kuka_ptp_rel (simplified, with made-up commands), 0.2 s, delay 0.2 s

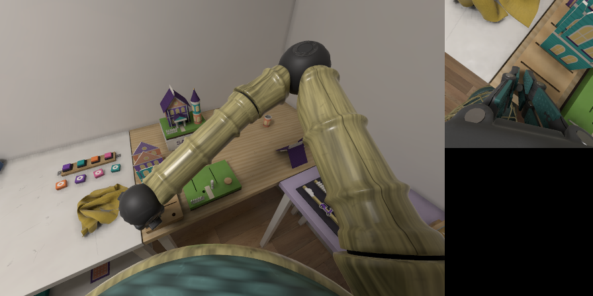R joints 109 -4 75 132 69 64 92, 346 265 60, 23 30 -92, 79 -62 0, 11. Torso joints 588. Base. Head 5 45. Camera 131 6 620, 71 6 -70, 8 -100 0

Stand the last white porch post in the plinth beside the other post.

PTP_REL {A1 1.35, A2 1.28, A3 1.60, A4 0.38, A5 2.39, A6 0.27, A7 -0.70}
GRIP(6.9)
